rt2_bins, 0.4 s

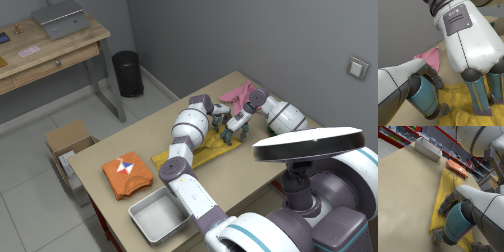R 668 -339 32, 2 3 -100, 31 95 3, 44, tips 22 25 153, 30 90 155, 6 90 155. L 783 -355 35, 0 -4 -100, -9 99 -4, 45, tips 21 -25 153, 30 -90 154, 6 -91 154. Base. Camera -140 536 1307, 57 -42 -70, -63 -77 -5

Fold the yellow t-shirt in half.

0 128 128 120 128 128 128 159 128 128 128 128 128 128 128 129 128 128 128 120 126 127 128 159 128 128 128 128 128 128 128 128 128 128 128 128
